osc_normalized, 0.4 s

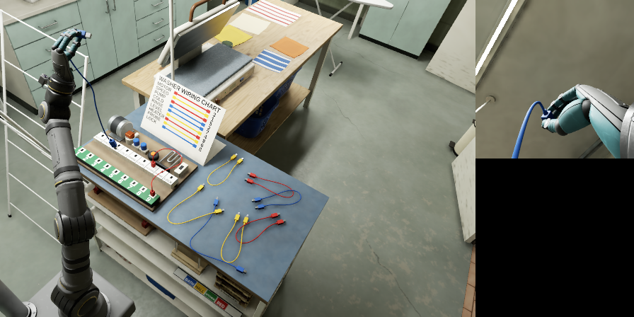R 433 242 1678, 90 7 44, -41 -24 88, 12, tips 13 26 105, 18 51 106, 4 49 105. Base. Camera -72 -502 2156, 62 29 -73, 53 -84 12

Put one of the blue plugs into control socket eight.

[-0.066, -0.141, -0.135, 0.203, 0.095, 0.078, 1.00, 0.000, 0.033, -0.017, 0.000, -0.008, 0.001, 0.003, -0.014, -0.012, 0.000, 0.000, 0.000]
